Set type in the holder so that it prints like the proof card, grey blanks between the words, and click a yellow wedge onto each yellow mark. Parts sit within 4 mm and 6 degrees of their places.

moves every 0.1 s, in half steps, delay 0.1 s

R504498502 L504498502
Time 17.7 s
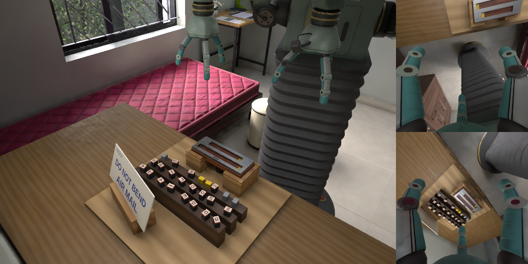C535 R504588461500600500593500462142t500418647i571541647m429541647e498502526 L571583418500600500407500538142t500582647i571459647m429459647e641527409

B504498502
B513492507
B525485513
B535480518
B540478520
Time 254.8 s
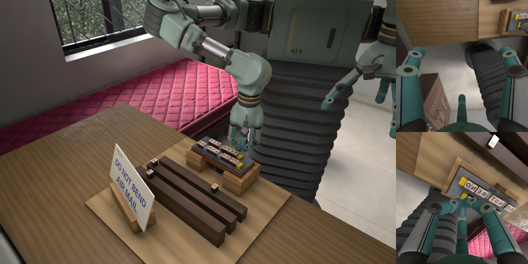C535 R534633416500600500425500567000t500493645i506505647m493505646e478549450 L592583384500600500405500530142t500582647i571459647m429459647e662527393

R502494501
hold
Ri495498498
hold
hold
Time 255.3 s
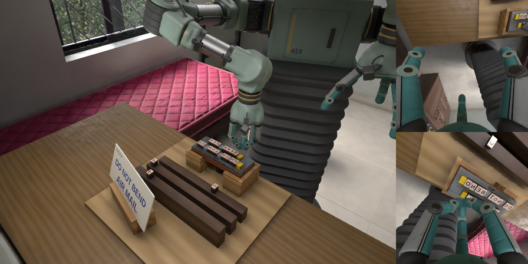C535 R534631416500600500426500567000t500493646i506505647m493505646e478548450 L592583384500600500405500530142t500582647i571459647m429459647e662527393

hold
R499502493m505498498
R498508484
R496518470
R496524459e516516478
R494524458e518516477
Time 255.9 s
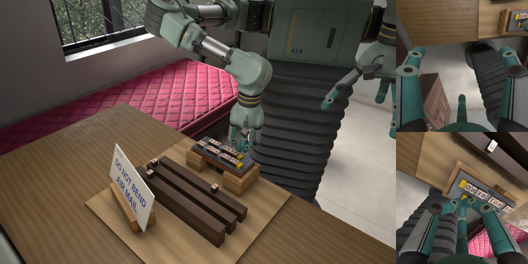C535 R534633414500600500425500567000t500493646i506505647m493504646e478549449 L592583384500600500405500530142t500582647i571459647m429459647e662527393

R497520466e514512482
R497516481
R501514494
R500512500
R501512503
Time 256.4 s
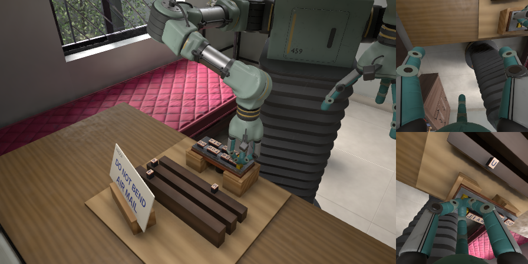C535 R533638407500600500426500567000t500493646i506505647m493504646e481552446 L592583384500600500405500530142t500582647i571459647m429459647e662527393

R501512503i495497497
R501516503
R501522503
R501528503
R501532503
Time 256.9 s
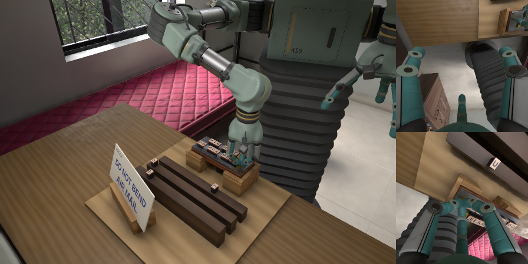C535 R533640407500600500426500567000t500493646i506505646m493504646e481553445 L592583384500600500405500530142t500582647i571459647m429459647e662527393

R501534503
hold
Ri496498499
hold
hold
R501518503
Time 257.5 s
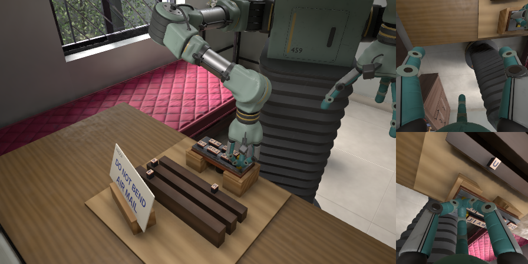C535 R533640407499600499426500567000t500493646i506505645m493504645e481554445 L592583385500600500405500530142t500582647i571459647m429459647e662527393

R501504503
R501486503
R501468503
R501454503
R502450505
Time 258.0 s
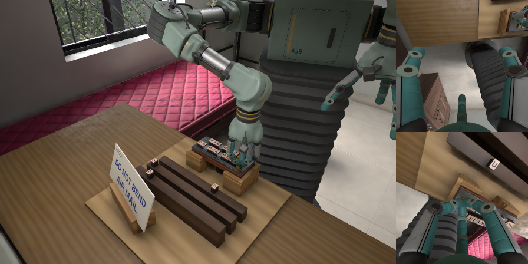C535 R533638406500600500425500567000t500493646i506505646m493504646e481553446 L592583384500600500405500530142t500582647i571459647m429459647e662527393

R502462505i495498498
R503474503
Rt500503499
hold
hold
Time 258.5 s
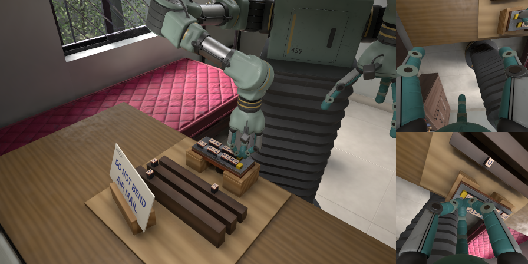C535 R533631407500600500425500567000t500493646i506505647m493504646e480548447 L592583384500600500405500530142t500582647i571459647m429459647e662527393

hold
hold
hold
hold
R498484506t500500499i498500499m501500499
R493470510t500484502i512508502m489507502
